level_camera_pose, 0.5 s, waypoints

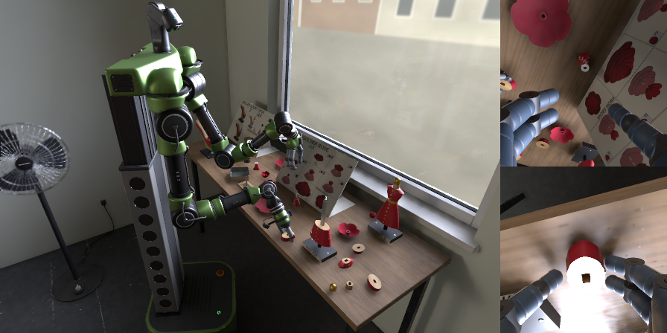R 149 916 1012, 29 95 15, -39 -2 92, 44, tips 0 -31 146, 12 31 146, -12 30 147. L 208 703 1270, 14 99 -10, 60 0 80, 52, tips 0 35 146, 12 -34 147, -12 -34 147. Base. Camera 1737, -1 49 87, 100 2 0
R537729503529595515461498592044t500500500i500500500m500500500 L552676568514599490560500580052t500500500i500500500m500500500 B500500500

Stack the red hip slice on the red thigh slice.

R537729503529595515461498592019t500516496i500489499m500488499 L552676567514599490560500580051i500501500m500501500
